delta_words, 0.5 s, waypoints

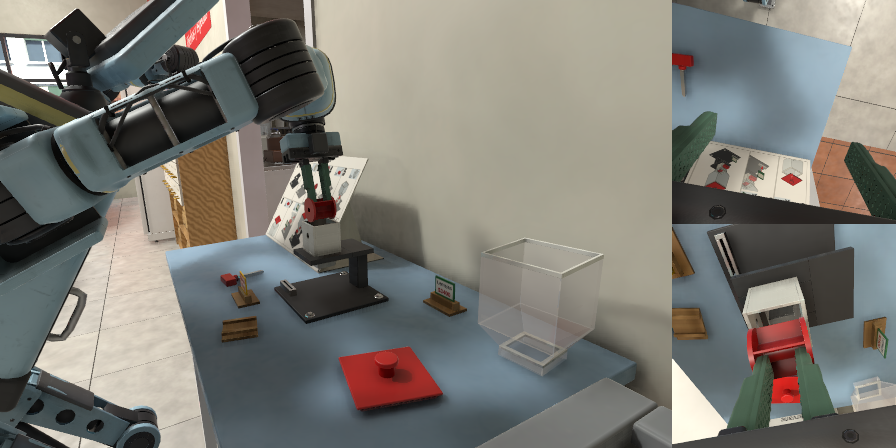R -38 126 748, 12 96 -25, 89 1 45, 21. L -386 23 1043, 0 100 0, -45 0 89, 110. Base. Camera 338, -1 24 97, 100 4 0

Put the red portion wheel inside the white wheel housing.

R down 8 cw 1 open 3 B500500500
